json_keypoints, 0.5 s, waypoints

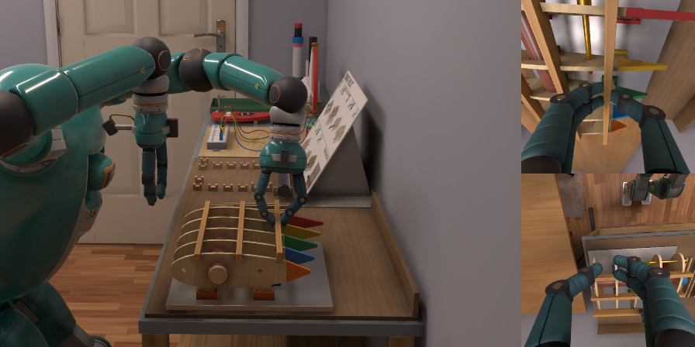R 315 -307 201, 0 0 -100, 0 100 0, 15, tips 0 -17 146, 12 15 147, -12 15 146. L 538 -200 118, -7 -22 -97, 100 -1 -7, 4, tips 0 10 145, 12 -11 146, -12 -11 146. Base. Camera 504 -1585 628, 0 96 -29, 100 0 1
{"right": {"points": [315.8, -306.2, 320.9, 315.4, -324.0, 200.9, 315.6, -289.3, 200.8], "thumb": [0.0, -16.6, 145.7], "index": [11.5, 15.3, 146.5], "middle": [-11.5, 15.2, 146.2]}, "left": {"points": [546.0, -173.2, 234.3, 549.6, -199.7, 116.7, 525.9, -199.5, 118.3], "thumb": [0.0, 9.9, 145.0], "index": [11.5, -11.0, 146.0], "middle": [-11.5, -11.0, 146.4]}, "base": [0.0, 0.0, 0.000]}

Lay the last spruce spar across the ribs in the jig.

{"right": {"points": [316.1, -306.4, 320.5, 315.7, -324.0, 200.6, 315.8, -289.3, 200.5], "thumb": [0.0, -16.5, 145.2], "index": [11.5, 15.4, 146.5], "middle": [-11.5, 13.5, 146.1]}, "left": {"points": [546.8, -173.4, 221.2, 548.0, -199.4, 103.6, 528.1, -199.3, 105.1], "thumb": [0.0, -12.0, 133.0], "index": [11.5, 5.6, 138.8], "middle": [-11.5, 7.4, 137.8]}, "base": [0.2, -0.6, 0.000]}
